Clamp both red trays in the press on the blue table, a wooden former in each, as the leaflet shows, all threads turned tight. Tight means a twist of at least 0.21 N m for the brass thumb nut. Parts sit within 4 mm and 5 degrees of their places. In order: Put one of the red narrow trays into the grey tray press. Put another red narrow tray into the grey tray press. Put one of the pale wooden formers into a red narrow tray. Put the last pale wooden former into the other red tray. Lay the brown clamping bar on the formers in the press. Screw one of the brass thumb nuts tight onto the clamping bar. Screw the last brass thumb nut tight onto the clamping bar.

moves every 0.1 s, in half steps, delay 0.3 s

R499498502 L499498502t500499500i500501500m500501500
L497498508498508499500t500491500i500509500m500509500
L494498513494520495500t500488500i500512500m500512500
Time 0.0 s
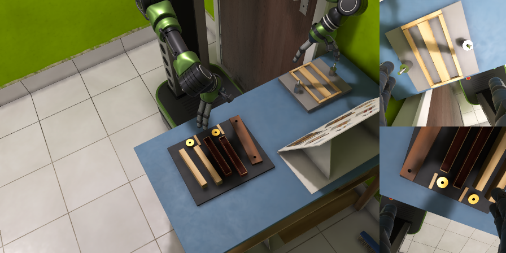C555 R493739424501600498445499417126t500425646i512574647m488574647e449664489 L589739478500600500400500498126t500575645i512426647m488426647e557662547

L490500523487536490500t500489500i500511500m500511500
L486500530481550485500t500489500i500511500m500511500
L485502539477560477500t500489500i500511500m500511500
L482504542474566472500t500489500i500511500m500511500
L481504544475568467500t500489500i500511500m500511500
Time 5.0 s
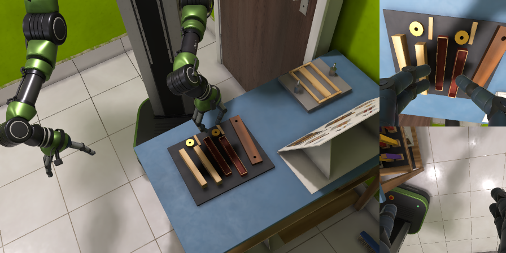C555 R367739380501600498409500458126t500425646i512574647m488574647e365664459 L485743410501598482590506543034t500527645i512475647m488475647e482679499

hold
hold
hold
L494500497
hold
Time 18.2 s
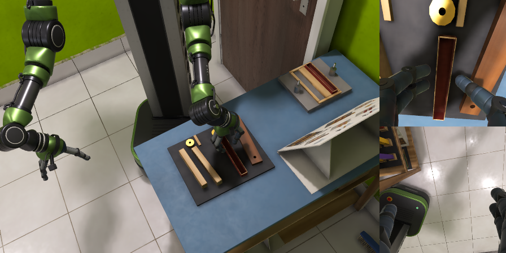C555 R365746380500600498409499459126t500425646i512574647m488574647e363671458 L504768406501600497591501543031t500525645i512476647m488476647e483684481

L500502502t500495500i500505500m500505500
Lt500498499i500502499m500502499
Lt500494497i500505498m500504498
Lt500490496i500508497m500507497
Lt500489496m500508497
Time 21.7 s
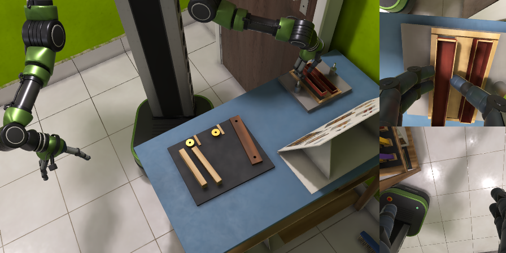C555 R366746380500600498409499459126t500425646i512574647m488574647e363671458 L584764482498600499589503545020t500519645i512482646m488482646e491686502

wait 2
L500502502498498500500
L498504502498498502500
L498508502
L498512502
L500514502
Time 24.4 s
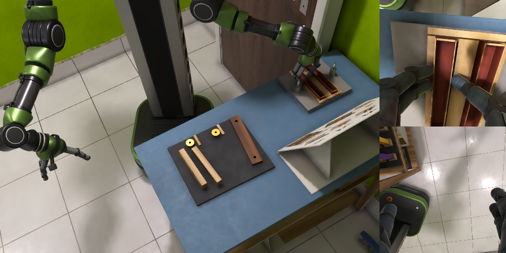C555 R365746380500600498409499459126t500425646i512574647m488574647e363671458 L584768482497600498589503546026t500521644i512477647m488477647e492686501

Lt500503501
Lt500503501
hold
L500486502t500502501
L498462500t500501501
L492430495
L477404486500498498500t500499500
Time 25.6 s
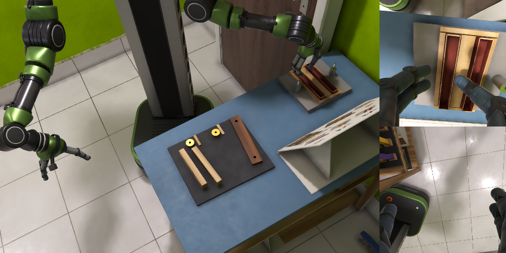C555 R366746380500600498409499459126t500425646i512574647m488574647e363671458 L579751478500600498588501547032t500525645i512476647m488476647e484687504

L384480416490500485500
L384492414488500485500
L384504414485498486500
L386512414485498490500
L386518414484500496500
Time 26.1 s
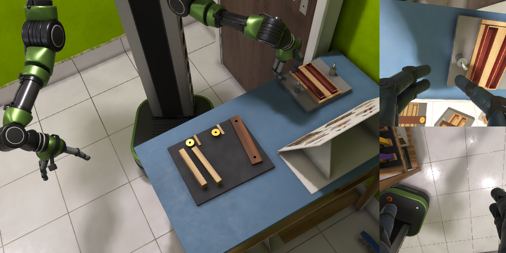C555 R365746380500600498409499459126t500425646i512574647m488574647e363671458 L557742462511599493588494547033t500525645i512476647m488476647e471686514

L386520414486500501500
L386520414487500505500
L386520414491500509500
L386520414493500511500
L387520412493500513500
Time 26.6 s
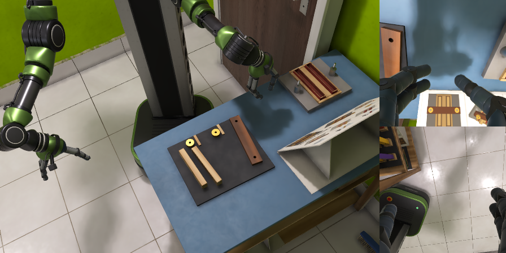C555 R365746380500600498409499459126t500425646i512574647m488574647e363671458 L534745444515598484587494549033t500525645i512476647m488476647e473685522

L387522412495500514500
L388520412494500516500
L388520412496500516500
L387520412498500516500
L387520412499500514500
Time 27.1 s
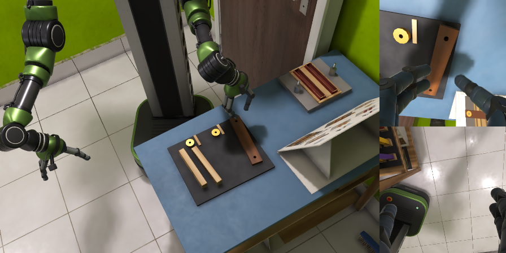C555 R365746380500600498409499459126t500425646i512574647m488574647e363671458 L511749426508598480587503549033t500525645i512476647m488476647e480686515

L387520412499500512500
L387520412501500510500
L388518412
L392516416501498506500
L403516426
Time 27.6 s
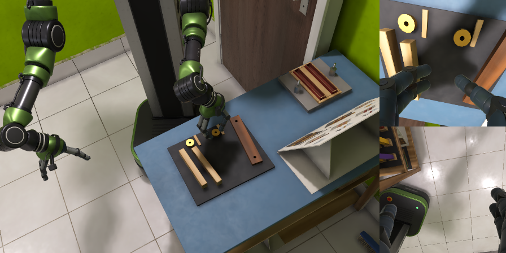C555 R365746380500600498409499459126t500425646i512574647m488574647e363671458 L488754409500598479586511549033t500525645i512476647m488476647e481686497

L422514442
L446512460502500502500
L470506479
hold
L498500500
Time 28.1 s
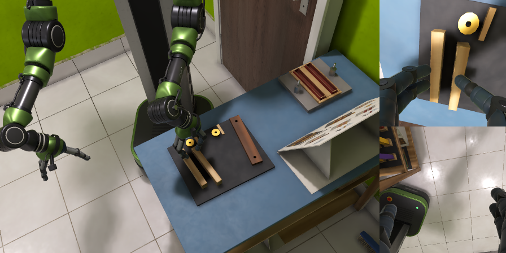C555 R365746380500600498409499459126t500425646i512574647m488574647e363671458 L469757394498598480586512550033t500525645i512476647m488476647e475683479

hold
hold
L500518500510500499500t500498499i500502499m500502499
L498534502522502498500t500494499i500505499m500505499
L498546500530502497500t500498500i500502500m500502500
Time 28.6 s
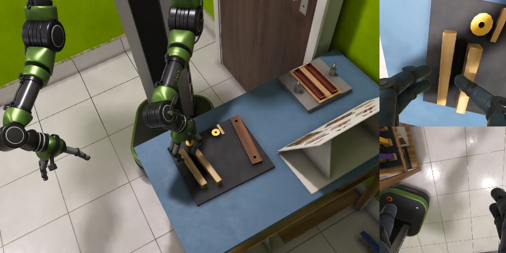C555 R365746380500600498409499459126t500425646i512574647m488574647e363671458 L467758393498598481586512550033t500525645i512476647m488476647e474682477

L498546500530502497500t500495499i500504499m500504499
L498542500522500498500t500497501i500504501m500504501
L500536504512500499500
L502524504t500497501i500504501m500503501
Lt500501500i500505500m500505500
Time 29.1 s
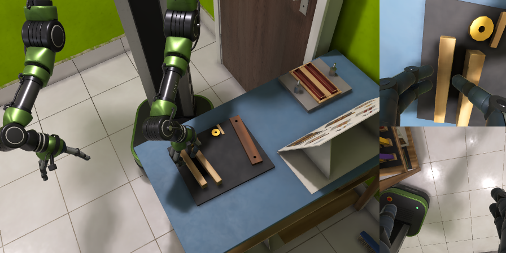C555 R365746380500600498409499459126t500425646i512574647m488574647e363671458 L467766393499600498586502551023t500520645i512480646m488480646e471676463

Lt500502500i500501500m500506500
Lt500498499i500502499m500502499
Lt500489497i500506498m500504498
Lt500483494i500511496m500508496
Lt500482493i500514495m500512495
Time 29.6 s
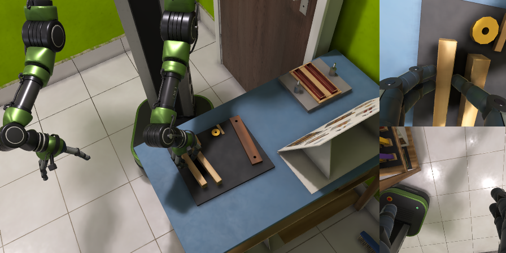C555 R365746380500600498409499459126t500425646i512574647m488574647e363671458 L467769393500600500586501551019t500520646i512483647m488485647e470675460

Lm500513495
L502486504i500515494
L502464504
L515440514
L535420530
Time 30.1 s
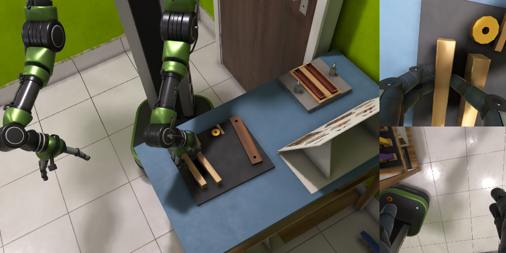C555 R365746380500600498409499459126t500425646i512574647m488574647e363671458 L467769393500600500586501551015t500516645i512484647m488484647e471675460

L563418553500502500500
L585428571
L604448583
L611466590498502500500
L615478592
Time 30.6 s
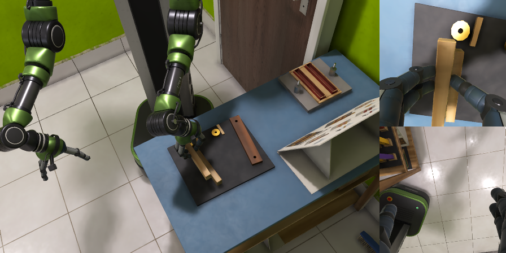C555 R365746380500600498409499459126t500425646i512574647m488574647e363671458 L475755399499600499587501550015t500516645i512484647m488484647e476682475

L617484593
L617486593500502500500
L617488593500502500500
L615488592
L615488592
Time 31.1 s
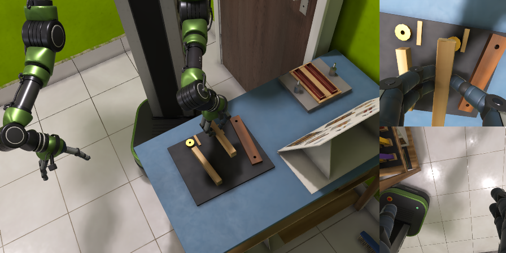C555 R365746380500600498409499459126t500425646i512574647m488574647e363671458 L499750417498600498587502549015t500516645i512484647m488484647e482686496

L615488592498502498500
L615488594
L615488594
L617488593498502498500
L617488593
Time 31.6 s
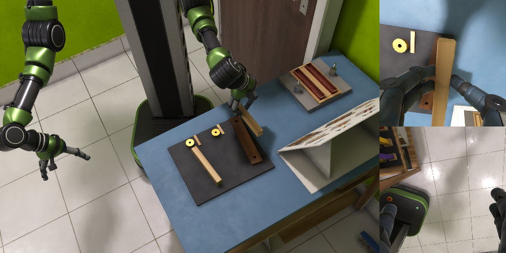C555 R365746380500600498409499459126t500425646i512574647m488574647e363671458 L523748435498600498588503548015t500516645i512484647m488484647e480687509

L617490593
L617488593500502498500
L617488593
L617488591500502500500
L617492593
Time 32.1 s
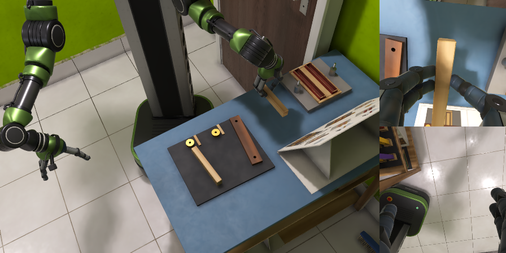C555 R365746380500600498409499459126t500425646i512574647m488574647e363671458 L547746453497600497588504547015t500516645i512484647m488484647e476686512

L617500593498502498500
L617510591498502498500
L608532584
L595556574
L570572558
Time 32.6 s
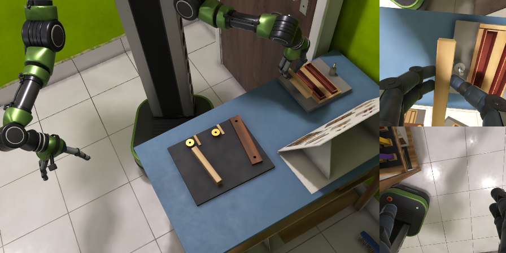C555 R365746380500600498409499459126t500425646i512574647m488574647e363671458 L570745471497600496589505546015t500516645i512484647m488484647e480687505

L545574535
L522560516
L507536507
L502514502
hold
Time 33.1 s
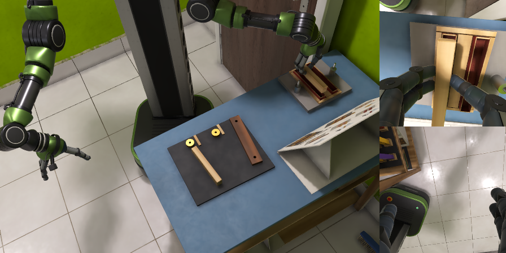C555 R366746380500600498409499459126t500425646i512574647m488574647e363671458 L584758481496600496589505545015t500516645i512484647m488484647e490686502

hold
hold
L498504502
L496508502
hold
L498506502
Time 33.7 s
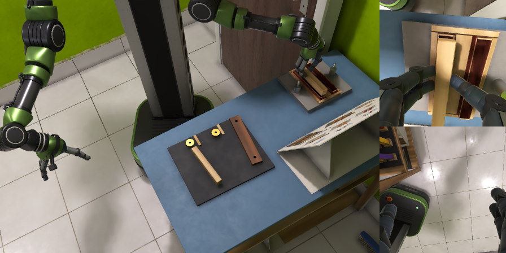C555 R366746380500600498409499459126t500425646i512574647m488574647e363671458 L585760482497600496589504545015t500516645i512484647m488484647e490686502

L498506502
L500508502
L500510502
L500510502
L500512502
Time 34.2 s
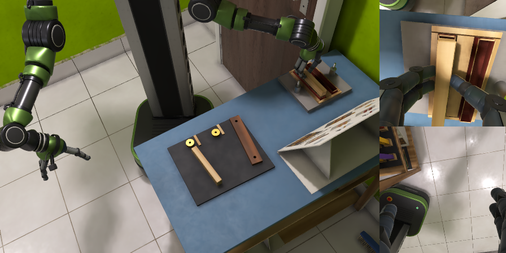C555 R366746380500600498409499459126t500425646i512574647m488574647e363671458 L584762482497600496589504545015t500516645i512484647m488484647e490686502

L498514502
L498514502
L498514502
L500512502
L500510502
